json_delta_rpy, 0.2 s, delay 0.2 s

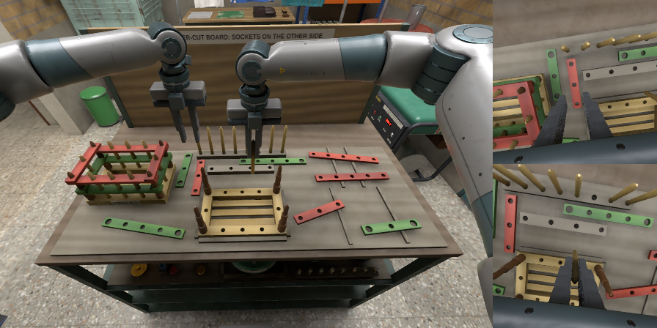R 603 -39 165, 1 0 -100, 0 -100 0, 11. L 653 149 188, -1 0 -100, 0 -100 0, 30. Base. Camera 152 -14 601, 68 -1 -73, -2 -100 -1

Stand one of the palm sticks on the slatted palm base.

{"right": {"position": {"x": -47.0, "y": 9.3, "z": -1.5}, "grip": 0.00}, "left": {"position": {"x": 23.0, "y": -37.0, "z": -0.3}}}
